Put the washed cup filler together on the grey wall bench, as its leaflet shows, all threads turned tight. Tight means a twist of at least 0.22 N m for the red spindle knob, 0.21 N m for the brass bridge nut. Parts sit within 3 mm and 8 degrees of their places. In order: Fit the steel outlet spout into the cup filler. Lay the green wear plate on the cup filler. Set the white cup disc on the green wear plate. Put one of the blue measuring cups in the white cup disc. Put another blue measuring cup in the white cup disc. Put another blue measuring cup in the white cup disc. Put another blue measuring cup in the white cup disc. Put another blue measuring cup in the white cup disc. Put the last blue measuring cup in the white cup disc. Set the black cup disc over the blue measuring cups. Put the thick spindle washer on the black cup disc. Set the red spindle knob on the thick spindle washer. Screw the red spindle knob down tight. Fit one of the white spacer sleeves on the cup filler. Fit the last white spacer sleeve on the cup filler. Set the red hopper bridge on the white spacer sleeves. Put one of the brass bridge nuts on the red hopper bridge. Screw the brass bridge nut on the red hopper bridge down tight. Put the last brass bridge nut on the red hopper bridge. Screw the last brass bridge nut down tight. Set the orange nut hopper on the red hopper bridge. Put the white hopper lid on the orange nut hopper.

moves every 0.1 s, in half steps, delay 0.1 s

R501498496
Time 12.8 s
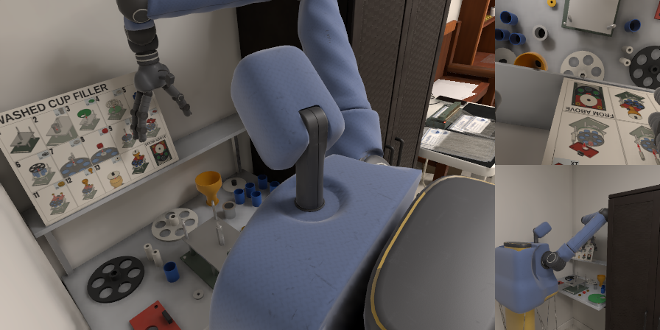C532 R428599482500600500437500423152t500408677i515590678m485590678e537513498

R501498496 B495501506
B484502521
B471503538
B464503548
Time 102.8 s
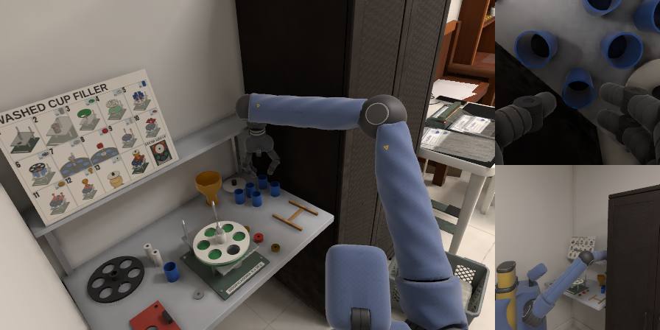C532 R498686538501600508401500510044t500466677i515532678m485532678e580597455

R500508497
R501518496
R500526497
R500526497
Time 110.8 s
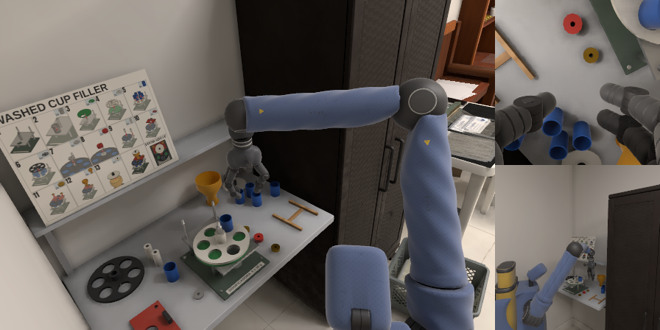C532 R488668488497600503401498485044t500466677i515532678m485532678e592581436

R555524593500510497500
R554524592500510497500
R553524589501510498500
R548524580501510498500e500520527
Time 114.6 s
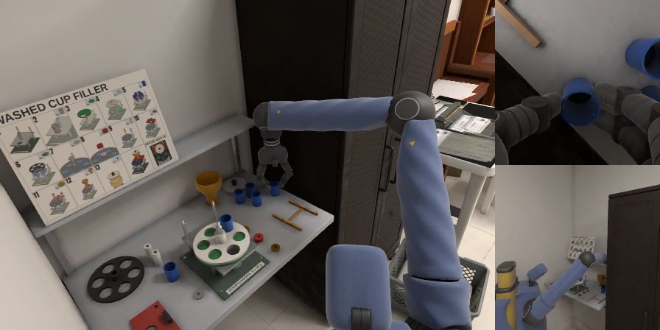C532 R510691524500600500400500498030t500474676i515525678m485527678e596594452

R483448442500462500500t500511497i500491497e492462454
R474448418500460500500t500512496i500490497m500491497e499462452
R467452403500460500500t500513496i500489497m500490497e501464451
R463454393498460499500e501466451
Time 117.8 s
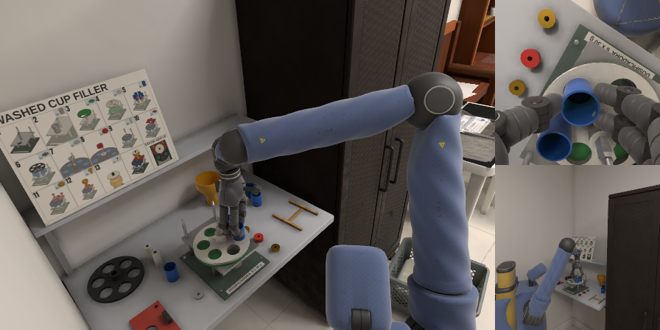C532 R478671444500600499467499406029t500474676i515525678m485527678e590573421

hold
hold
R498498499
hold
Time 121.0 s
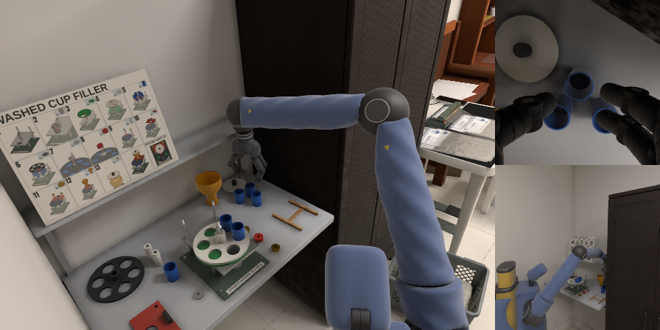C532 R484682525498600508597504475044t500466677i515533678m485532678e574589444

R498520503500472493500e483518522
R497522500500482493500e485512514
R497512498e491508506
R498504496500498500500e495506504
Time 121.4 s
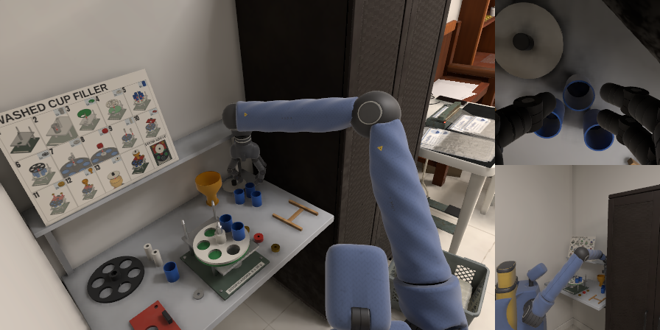C532 R484686525501600508599500489044t500466677i515533678m485532678e572591447

Re498504503
hold
R498500499
R500514500
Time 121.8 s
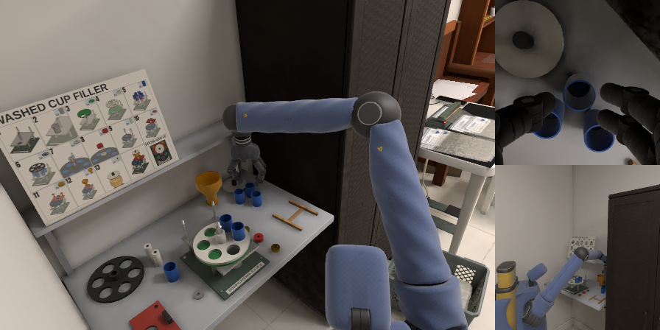C532 R484686525500600508599500489044t500466677i515533678m485532678e572591447

R500528500501500498500
R500532500
R497524500
R498512499
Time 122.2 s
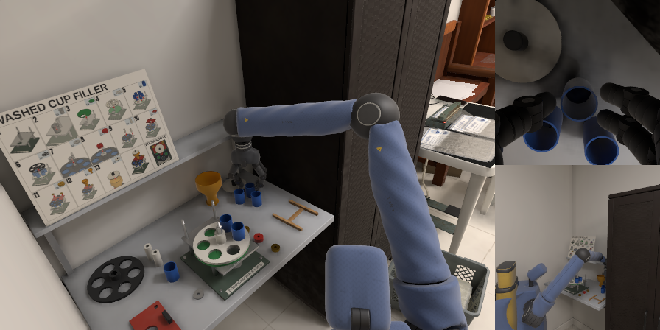C532 R484693526501600508599500489044t500466677i515533678m485532678e573593450

R500502497
hold
hold
Rt500504500i500496500m500496500
Rt500505500i500495500m500495500
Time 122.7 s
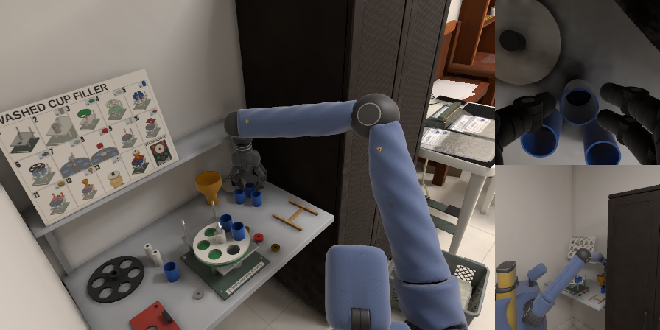C532 R484693526501600509599500489043t500467677i515532678m485532678e573594450

Rt500505500i500495500
Rt500505500i500495500m500496500
Rt500505500i500495500m500496500
Rt500501500i500495500m500501500
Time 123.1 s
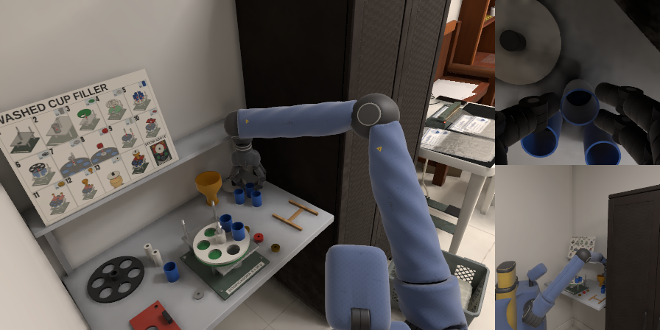C532 R484693526501600509599500489032t500472677i515526678m485527678e573594450

Rt500503499i500498499m500498499
Rt500508497i500495498m500494498
Rt500513496i500492497m500491498
Rt500510497i500493498m500493499
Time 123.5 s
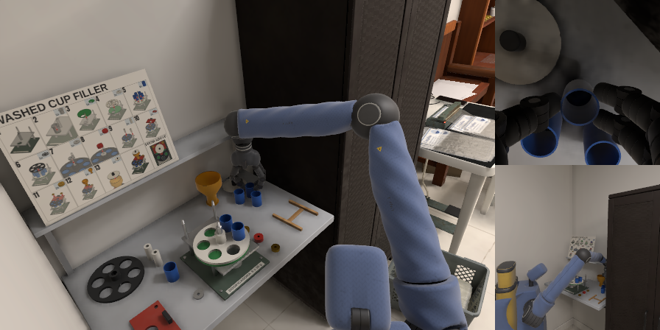C532 R484693526501600509599500489030t500473676i515525678m485527678e573594450

R500494497i500493498
R499478494503500502500m500493498
R498460489505500504500i500492498
R501444476508502503500t500510497m500492498
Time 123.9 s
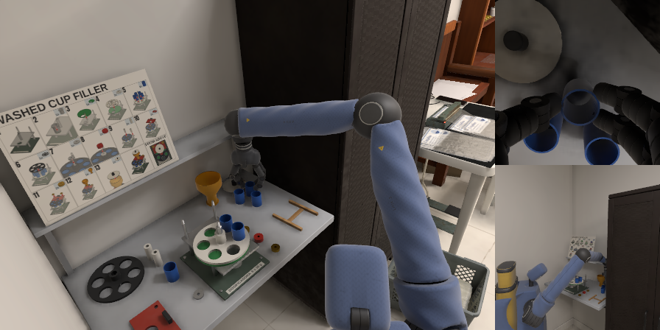C532 R484689525500599510599502490030t500474676i515525678m485527678e575592448

R503434462508504503500
R502424444506504505500
R499424427
R496428412500502503500t500511496i500491497m500491497
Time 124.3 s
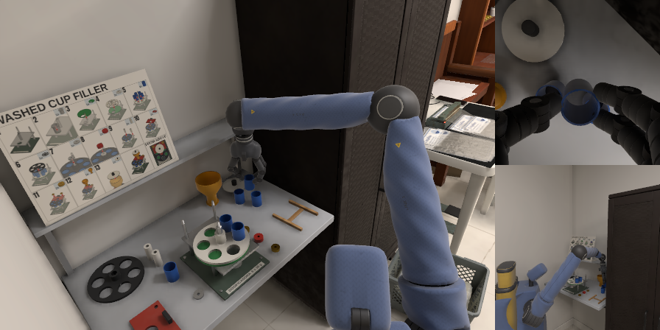C532 R485674514497599515599505487030t500474676i515525678m485527678e582584439

R491438401499500502500t500513496i500490497m500490497
R489446394497496500500
R487452390
R485456389496494499500e510472453
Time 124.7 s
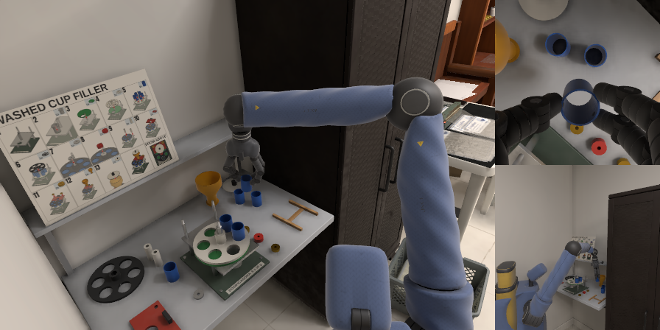C532 R483662491495599515599506488029t500474676i515525678m485526678e588577429

R485462386494492498500
R483468385494492498500
R482472387494492498500
R481476384494490498500
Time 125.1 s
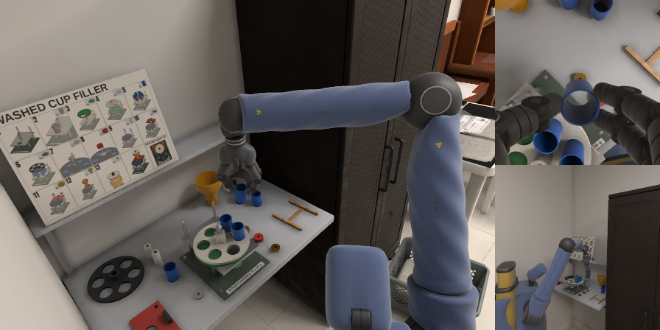C532 R480655467495599512600505494029t500474676i515525678m485526678e591572419

R480484383494488498500
R479494385494488498500
R480506393495488496500e495494486
R481522409495486496500e492498497
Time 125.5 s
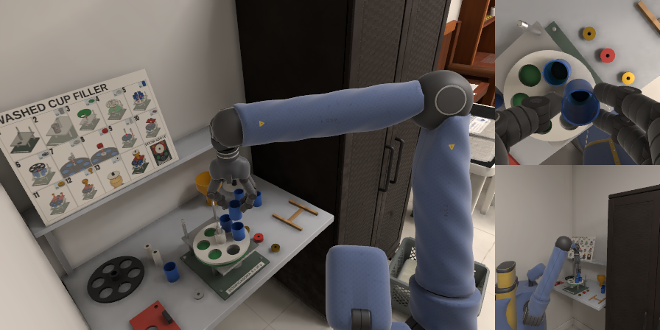C532 R476653442496599510600503503029t500474676i515525678m485526678e591569413

R482536427495482496500
R487544450498480496500
R491546468498480496500
R493540482500486497500
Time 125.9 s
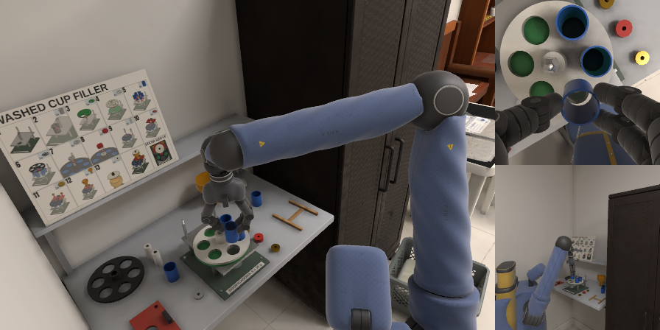C532 R473662431498600509599500517029t500474676i515525678m485526678e589570416

R496530492500492500500
R498516496
hold
hold
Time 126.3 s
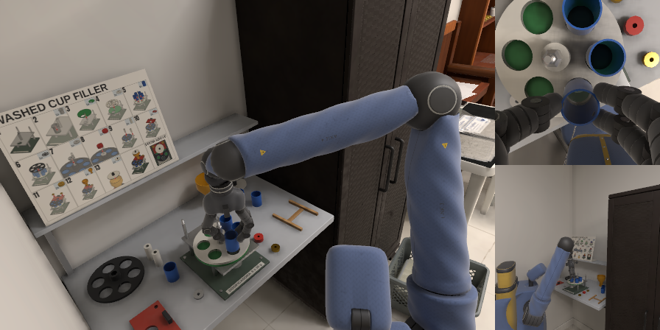C532 R473667430498600509598500520029t500474676i515525678m485526678e588572418

hold
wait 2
R498502499500500497500
R498508499498500496500
R497510498
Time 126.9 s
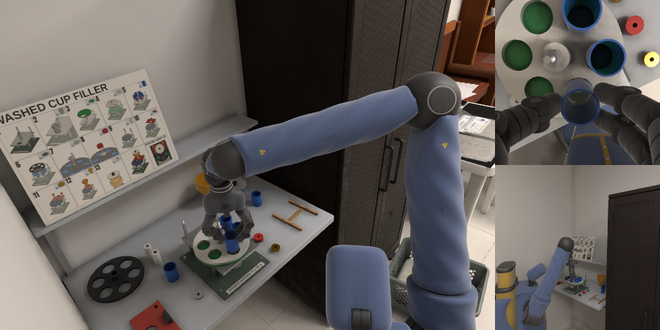C532 R473667430499600508598499520029t500474676i515525678m485526678e587572419

R498510499
R500510497
R498510496
R498508496
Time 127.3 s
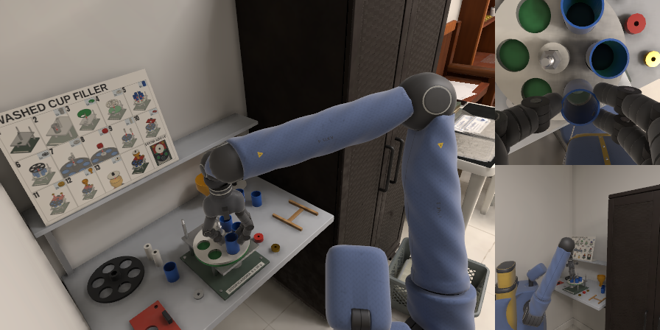C532 R473670430500600508598499520029t500474676i515525678m485526678e586573420

R500510497
R500508497
R498504499
hold
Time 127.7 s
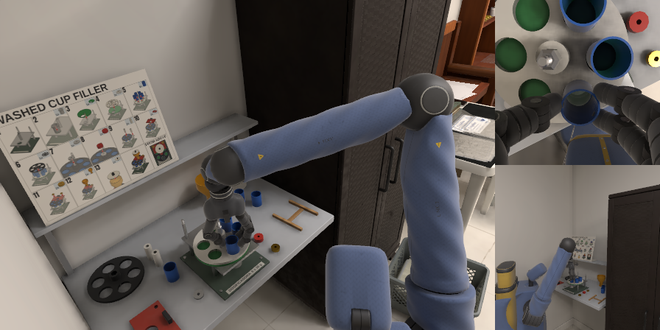C532 R473672430499600507598499520029t500474676i515525678m485526678e586573421

hold
R498498499
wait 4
R500500497t500506498i500495499m500495499
R500502497500498500500t500499500i500499500m500499500
Rt500498500i500502500m500502500
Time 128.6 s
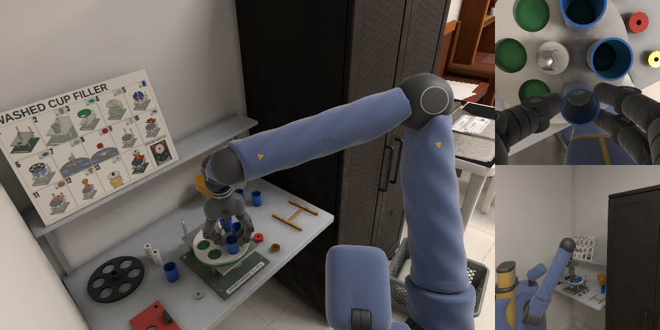C532 R473672430499600507598499521031t500473676i515525678m485527678e586573421

R498496499500502500500t500498500i500503500m500503500
R498480499500504500500t500497500i500504500m500504500
R503462502499508502500t500495500i500505500m500505500
R520450520498520506500m500503500
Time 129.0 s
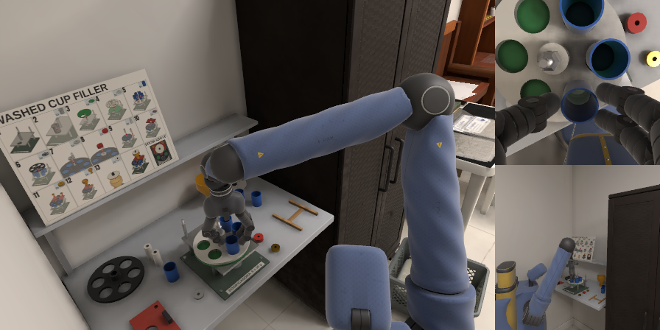C532 R473668431499600507598500518039t500469676i515530678m485531678e588572420

R535450543498530509500i500503500
R544464572497540508500
R544482595496548505500
R536500609496554502500e521518533
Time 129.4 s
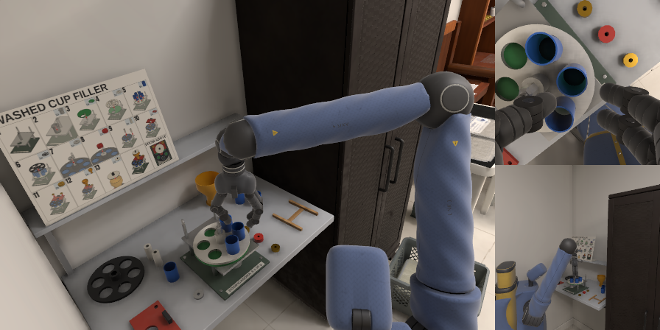C532 R482660446495600505599506488043t500467676i515532678m485532678e599575425

R527512615497556500500e505520536
R519520616497556500500e493524542
R515526618497556500500e483518532
R513530617498556499500e473512523
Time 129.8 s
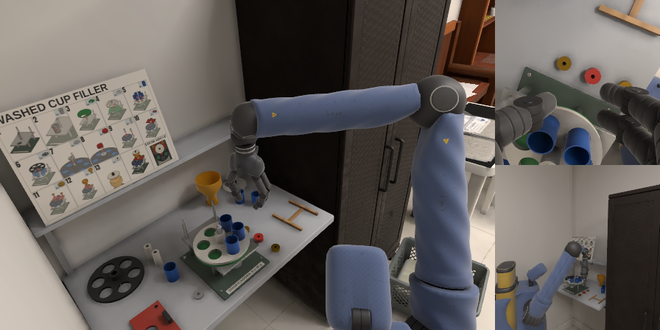C532 R487665472495600502585505448043t500467676i515532678m485532678e598579433

R511532616500558497500e467522535
R508536613500558497500e465534551
R505540611500558497500e459530542
R505540598500558497500e459522529
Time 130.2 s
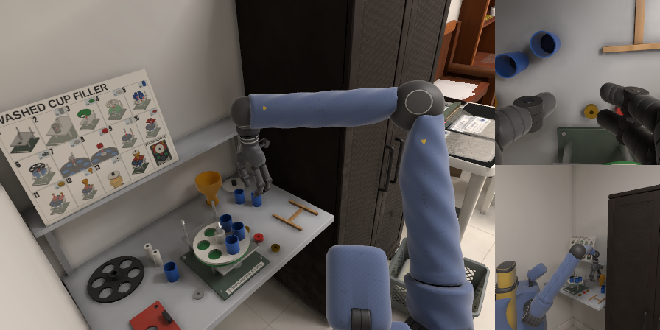C532 R490673498498600501555502416043t500467676i515532678m485532678e590585441

R502538578500556497500e463526533
R499536554501550498500
R499536532501542498500
R499532514501530498500
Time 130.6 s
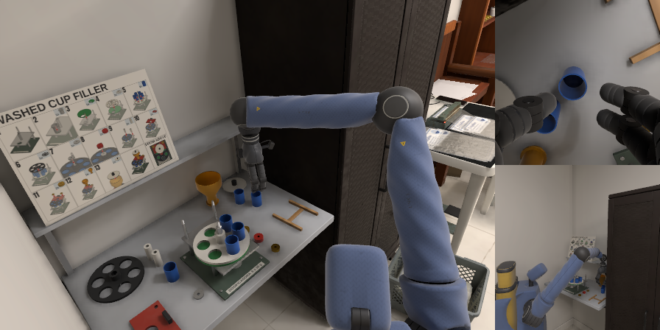C532 R491682511499600499519500402043t500466676i515532678m485532678e585591448

R499528502501518498500
R497518498
hold
hold
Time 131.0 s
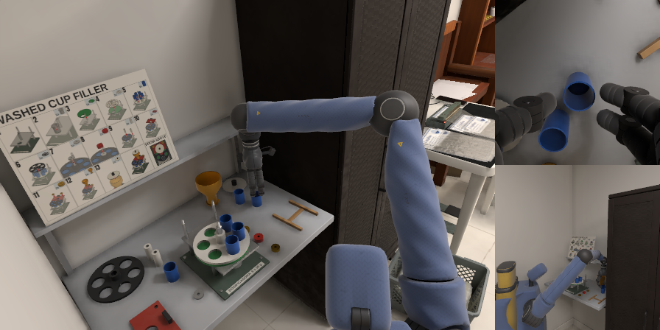C532 R491686512500600500512500401043t500466676i515532678m485532678e586593451

R500496497
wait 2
R500508497
R500520497
R498526499
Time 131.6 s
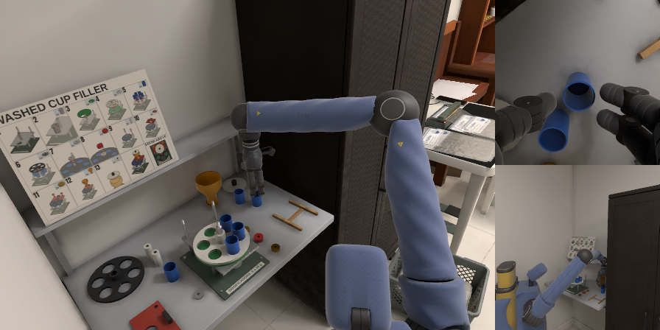C532 R491687512500600500512500401043t500466676i515532678m485532678e586594453

R498524499
R498520496
R498514496
R497506498
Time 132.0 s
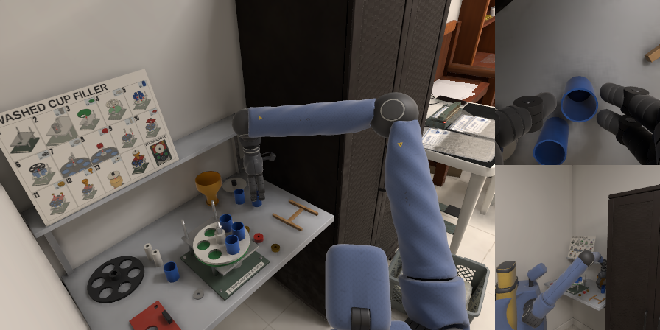C532 R491693512500600500512500401043t500466676i515532678m485532678e587596455

hold
hold
R500498497
Rt500504500i500496500m500496500
Rt500505500i500495500m500495500
